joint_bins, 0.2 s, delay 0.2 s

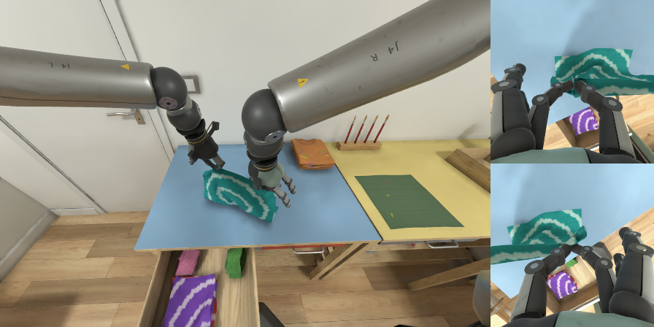R joints 137 12 -120 123 -63 18 -46, 458 -77 1004, 24 -14 -96, -51 -86 0, 0, tips 0 -11 146, 23 78 145, 0 6 148, -23 78 145. L joints 125 30 -118 109 -60 14 -131, 559 100 1004, 23 -14 -96, -51 -86 0, 0, tips 0 13 145, 23 -77 145, 0 -5 147, -23 -87 142. Torso joints 680. Base. Camera 138 -2 1411, 73 -2 -69, -3 -100 0

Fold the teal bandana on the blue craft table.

123 120 132 130 129 124 137 1 128 128 128 128 128 128 128 128 128 128 128 128 127 138 125 140 128 121 130 0 128 128 128 128 128 128 128 128 128 128 128 128 128 128 128 128
